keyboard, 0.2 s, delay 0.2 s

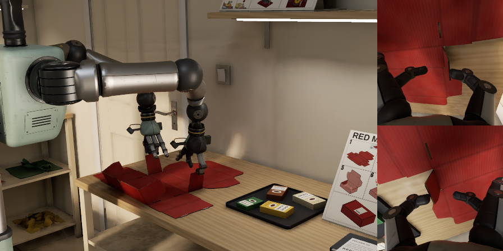R 4 605 1772, -6 99 14, -43 -15 89, 42, tips 0 -28 125, 23 101 131, 0 32 131, -23 102 129. L -165 605 1973, 7 99 -14, -42 15 89, 40, tips 0 27 125, 23 -103 129, 0 -31 130, -23 -103 129. Base. Camera 685, -1 24 97, 100 3 0

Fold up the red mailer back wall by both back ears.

R> w1 x2 thumb 0 -2 1 L> d1 s1 z2 thumb 0 3 1
